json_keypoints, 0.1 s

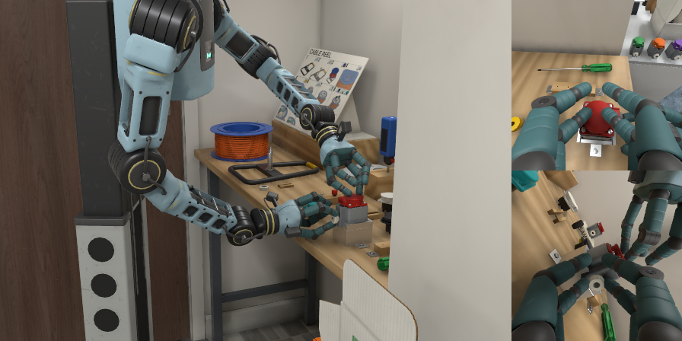R 379 58 68, 92 40 0, 16 -37 92, 11, tips 19 -13 130, 19 13 130, -19 16 131, -19 -17 131. L 441 61 136, 39 -73 -57, -88 -47 0, 11, tips 19 14 131, 19 -14 131, -19 -14 132, -19 14 131. Base. Camera 293 -1351 575, -6 96 -28, 100 6 -1
{"right": {"points": [269.3, 10.9, 67.6, 377.1, 64.0, 53.6, 381.9, 52.8, 81.7], "thumb": [18.5, -13.3, 130.3], "index": [18.6, 13.5, 130.0], "middle": [-18.6, 16.5, 131.2], "ring": [-18.6, -17.2, 131.1]}, "left": {"points": [394.3, 148.6, 204.0, 426.8, 54.0, 135.8, 454.6, 68.7, 135.9], "thumb": [18.6, 14.0, 131.5], "index": [18.6, -13.7, 131.2], "middle": [-18.6, -13.7, 131.5], "ring": [-18.6, 14.3, 131.4]}, "base": [0.0, 0.0, 0.000]}

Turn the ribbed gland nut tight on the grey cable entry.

{"right": {"points": [272.7, 4.1, 75.8, 377.5, 64.3, 68.9, 388.5, 38.4, 83.9], "thumb": [18.5, -13.7, 131.1], "index": [18.6, 14.3, 130.8], "middle": [-18.6, 14.3, 130.8], "ring": [-18.6, -13.2, 131.1]}, "left": {"points": [394.0, 148.0, 199.0, 425.9, 53.7, 130.1, 454.1, 68.5, 130.2], "thumb": [18.2, 14.3, 131.0], "index": [18.6, -13.6, 131.1], "middle": [-18.6, -15.9, 131.6], "ring": [-18.6, 18.9, 132.7]}, "base": [0.0, 0.1, 0.000]}
